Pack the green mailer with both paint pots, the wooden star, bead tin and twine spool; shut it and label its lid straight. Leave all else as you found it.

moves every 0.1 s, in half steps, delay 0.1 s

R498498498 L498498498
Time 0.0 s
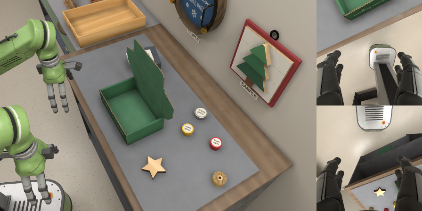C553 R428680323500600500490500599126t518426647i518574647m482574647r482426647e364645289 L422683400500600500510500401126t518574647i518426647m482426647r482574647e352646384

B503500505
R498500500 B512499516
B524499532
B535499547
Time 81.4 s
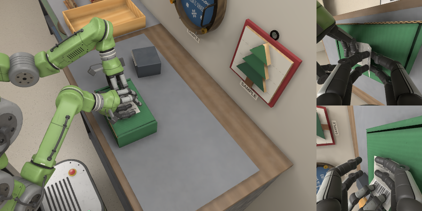C553 R484698400572558538449582473029t519476646i518521646m482520646r482476646e411689309 L471700414525586457459550576000t518507646i518493647m482492646r482506646e387671416

Rm500508501 L500494496t500502500i500498500m500498500r500502500
Ri500508502m500509502 Lt500502500i500497500m500497500r500502500
Ri500509502 Lt500506499i500493500m500494500r500507499
Ri500509502m500510502 L496496502t500513500i500488500m500488501r500514500
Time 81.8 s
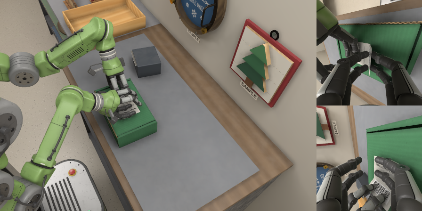C553 R484698400572558538449582473029t519476646i518521646m482521646r482476646e411689309 L471700414525587457459550576005t518511646i518490647m482489646r482510647e387671416

Ri500509501 L495496507t501519499i500485500m500485501r500520499
Ri500510501m500510501 L494496513t501517499m500489501r500518499
Rm500510501 L492494517t501512499r500514498
Rm500510501 L490494519
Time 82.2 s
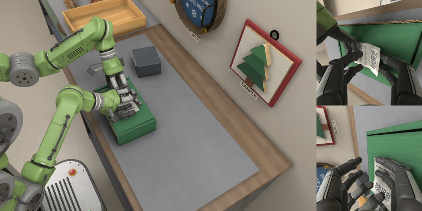C553 R484698400572558538449582474031t519476646i518523646m482523647r482476646e411689310 L470700415525586456459551576036t519528645i518476647m482476647r482527646e387671416

Ri500509501m500510501 L489496524t500501501i500505499m500505499r500498500
L489496526t500495500i500511497m500511497r500490499
R500514496i500509501 L487494528t500491499i500515495m500515495r500484497
Rm500510501 L486492530r500489497
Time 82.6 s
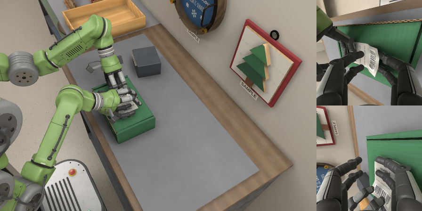C553 R484698400572558538448582474031t519476646i518523646m482523646r482476646e411689310 L468700419525586456459551576022t519523645i518485644m482485644r482518645e386670417

L487492526t500502501i500490502m500490502r500507502
Ri500509502m500510502 L494494517i500486504m500486504r500515504
L499496508r500516504
Lr500512502
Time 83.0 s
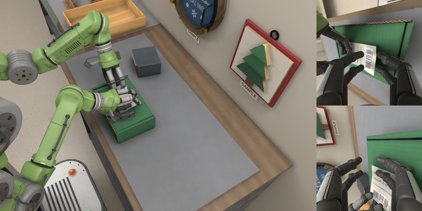C553 R484698400572557538449582474032t519476646i518524647m482524647r482476646e411689310 L466699422525586456459551576032t519525646i518477646m482477646r482522647e385670418

Ri500509501 Lr500511501
Lr500503500
Lr500497499
L502500498r500494499
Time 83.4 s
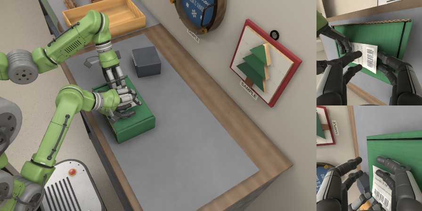C553 R484698400572557538449582474032t519476646i518524647m482524647r482476646e411689310 L466699423525586457459550576034t519525646i518475646m482475647r482530647e385669418

hold
Ri500508501m500509501 L502500498
hold
Ri500508500
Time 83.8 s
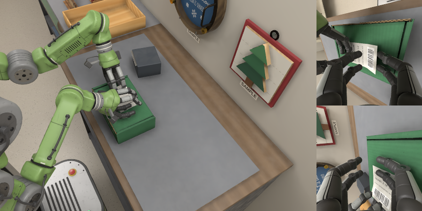C553 R484698400572557538449582474032t519476646i518524647m482524647r482476646e411689310 L467699422525586457459550576034t519525646i518475646m482475647r482526647e386669418

hold
L500500500
L497500504
L495500509
L495500511
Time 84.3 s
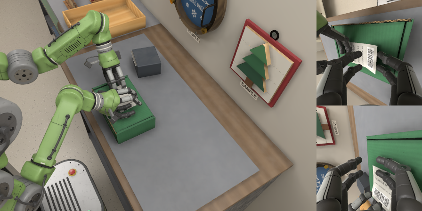C553 R484698400572557538449582474032t519476646i518524646m482524647r482476646e411689310 L466699423525586457459550576034t519525646i518475646m482475647r482525647e385669418

Rm500509500 L493498511
L493498511
L494498513
L492498513
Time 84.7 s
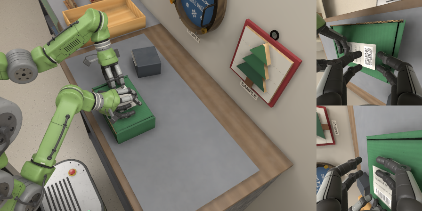C553 R484698400572557538449582474032t519476646i518524646m482523646r482476646e411689310 L465699426525586456459550576034t519525646i518475646m482475647r482525647e385669418

Ri500509502 L493498511
Rm500510502
hold
hold
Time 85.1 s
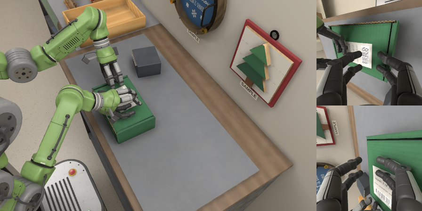C553 R484698400572557538449582474032t519476646i518524647m482524646r482476646e411689310 L464698428525586457459550576034t519525646i518475646m482475647r482525647e384669419

Ri500508501 L485502526
L470502554
L460508571500498502500
L460518571
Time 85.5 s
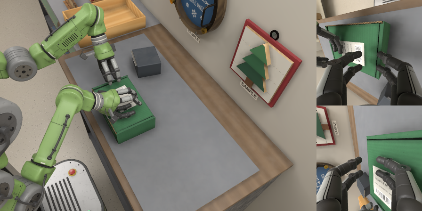C553 R484698400572557538449582474032t519476646i518524647m482524647r482476646e411689310 L458699437525586457459550576034t519525646i518475646m482475647r482525647e383667421

L469540556498498502500
Ri500507501 L480560535
R499512494 L493560511
R498508498 L502548496
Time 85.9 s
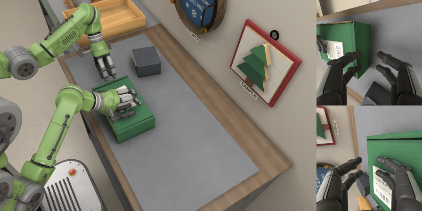C553 R484698400572558538449582474032t519476646i518524647m482524647r482476646e411689310 L453710445525586456458551575034t519525646i518475646m482475647r482525647e382671423

R486508516500496498500 L505526491
R474508537500492498500
R468510552m500508501
R467510556500498500500i500505500
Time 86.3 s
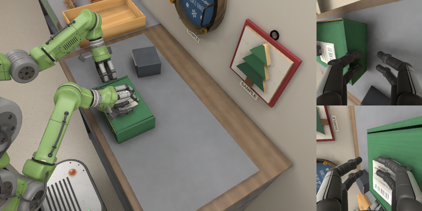C553 R480698407572557540450582472034t519476646i518526647m482525647r482476646e413689313 L454713445525586456458551575033t519525646i518476646m482477646r482525647e382673422

R465510559m500507501 Li500498501m500498501
R465512559i500504500 Lm500497501
R467512556
R470506548i500504501 Li500498501
